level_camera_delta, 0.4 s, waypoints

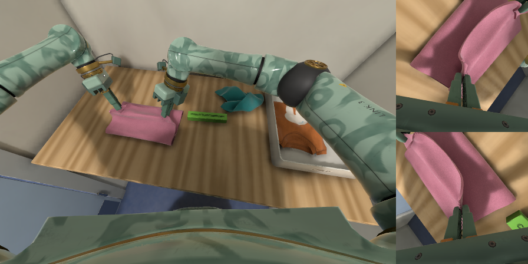R -118 410 317, -37 90 -20, 57 40 72, 4. L -303 411 352, 29 90 -33, 30 -41 -86, 5. Base. Camera 486, 0 87 50, 100 0 0

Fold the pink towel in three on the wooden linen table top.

R504519518501508497499 L504518517501493503498 B500500500
